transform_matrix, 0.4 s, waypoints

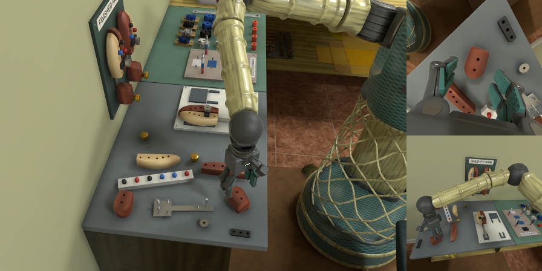R 783 -249 87, 0 0 -100, 94 -35 0, 71. Base. Camera 1351 99 953, -53 -46 -71, -66 75 2
matrix: 0.349 0.937 -0.004 0.783 0.937 -0.349 0.002 -0.249 0.001 -0.004 -1.000 0.087; gripper: 0.071
base: 0.000 0.000 0.000

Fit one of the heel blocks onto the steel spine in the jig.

matrix: 0.351 0.937 -0.005 0.785 0.937 -0.351 0.003 -0.247 0.001 -0.006 -1.000 0.028
